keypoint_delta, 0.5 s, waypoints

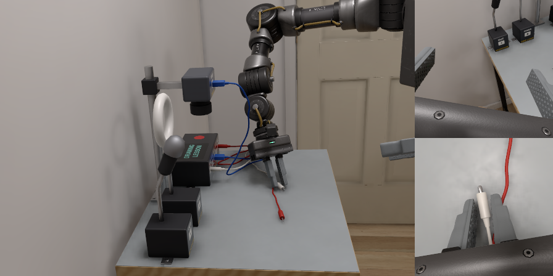R 155 560 1134, 17 85 -50, -94 0 -33, 18. L 275 296 682, -91 25 34, 41 42 81, 110. Camera 578, -2 35 94, 100 7 0

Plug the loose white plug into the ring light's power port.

R500501500483500494517500506 L500500500
